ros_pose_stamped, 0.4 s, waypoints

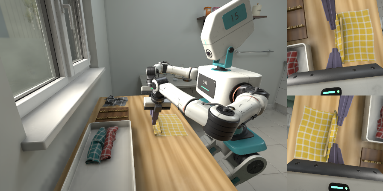R 445 -39 57, 4 35 -94, 100 2 5, 0. L 449 66 56, 5 -35 -94, -100 -1 -5, 0. Base. Camera 561 803 485, -7 -94 -34, -100 8 -1
right_pose: {position: {x: 0.4454, y: -0.0390, z: 0.0566}, orientation: {x: -0.685, y: -0.706, z: -0.140, w: 0.109}}
right_gripper: {position: 0.0000}
left_pose: {position: {x: 0.4492, y: 0.0657, z: 0.0564}, orientation: {x: 0.697, y: -0.695, z: 0.144, w: 0.108}}
left_gripper: {position: 0.0000}
base: {forward: 0.0000, left: 0.0000, turn_left: 0.000}

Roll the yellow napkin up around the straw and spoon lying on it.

right_pose: {position: {x: 0.4564, y: -0.0336, z: 0.0393}, orientation: {x: -0.684, y: -0.704, z: -0.151, w: 0.116}}
left_pose: {position: {x: 0.4598, y: 0.0617, z: 0.0386}, orientation: {x: 0.695, y: -0.692, z: 0.156, w: 0.114}}
